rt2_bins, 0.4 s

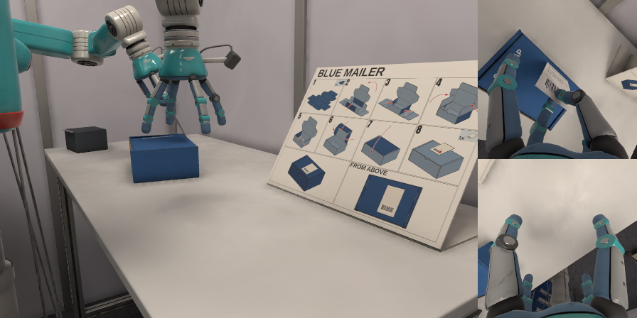R 362 -340 168, 1 1 -100, -100 0 -1, 126, tips 0 -72 123, 73 0 123, 0 73 123, -73 0 123. L 466 -5 188, 41 -12 -90, 87 -26 43, 0, tips 0 4 122, 75 0 122, 0 -5 123, -85 0 118. Base. Camera 74 -947 244, 54 82 -21, 83 -55 -2

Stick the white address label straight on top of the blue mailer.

0 128 128 128 128 128 128 1 128 128 128 128 128 128 128 128 128 128 128 128 128 128 128 128 128 128 254 128 128 128 128 128 128 128 128 128 128 128 128 128 128 128
